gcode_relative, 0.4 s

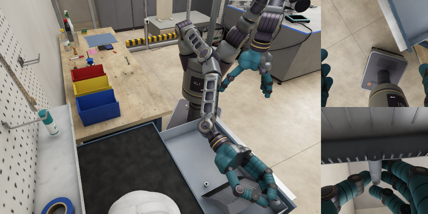R 1080 407 1047, 67 74 -9, -74 67 6, 15, tips 0 -20 230, 37 12 234, 0 24 234, -37 -2 229. L 539 290 1136, 0 0 -100, 29 -96 0, 202, tips 0 120 232, 37 -117 234, 0 -117 234, -37 -117 234. Camera 1485 149 1741, -70 -26 -66, -35 94 0

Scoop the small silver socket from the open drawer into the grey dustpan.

T1 G91 G1 X-3.0 Y-4.8 Z-28.3 A-4.4 B4.4 C-0.7 S0.5
